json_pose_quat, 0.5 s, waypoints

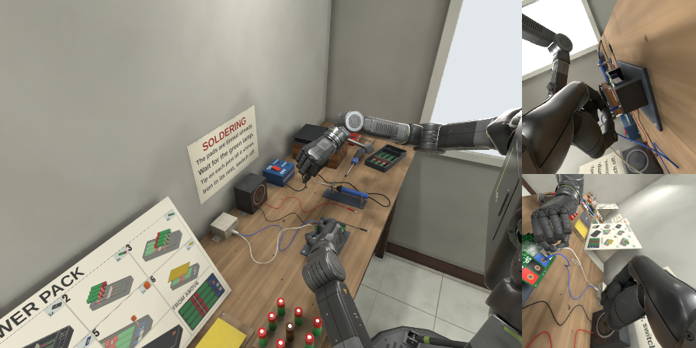R 526 -61 956, 38 34 -86, 2 93 37, 0, tips 25 44 80, 17 46 124, 6 44 75, -10 40 66, -22 39 60. L 446 42 869, 82 -46 -34, 49 87 0, 0, tips 18 -37 106, 19 -52 108, 7 -45 63, -10 -43 57, -22 -41 51. Base. Camera 200 607 1487, 49 -67 -56, -83 -55 -7
{"right": {"position": [0.526, -0.061, 0.956], "rotation": [0.191, 0.046, 0.963, 0.186], "gripper": 0.000, "thumb": [0.025, 0.044, 0.080], "index": [0.017, 0.046, 0.124], "middle": [0.006, 0.044, 0.075], "ring": [-0.010, 0.040, 0.066], "little": [-0.022, 0.039, 0.060]}, "left": {"position": [0.446, 0.042, 0.869], "rotation": [0.555, 0.207, 0.793, -0.143], "gripper": 0.000, "thumb": [0.018, -0.037, 0.106], "index": [0.019, -0.052, 0.108], "middle": [0.007, -0.045, 0.063], "ring": [-0.010, -0.043, 0.057], "little": [-0.022, -0.041, 0.051]}, "base": [0.000, 0.000, 0.000]}

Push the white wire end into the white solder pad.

{"right": {"rotation": [0.191, 0.045, 0.963, 0.185], "index": [0.015, 0.048, 0.124]}, "left": {"position": [0.445, 0.043, 0.862], "thumb": [0.019, -0.047, 0.100], "index": [0.021, -0.043, 0.102], "ring": [-0.010, -0.043, 0.056], "little": [-0.022, -0.041, 0.052]}}
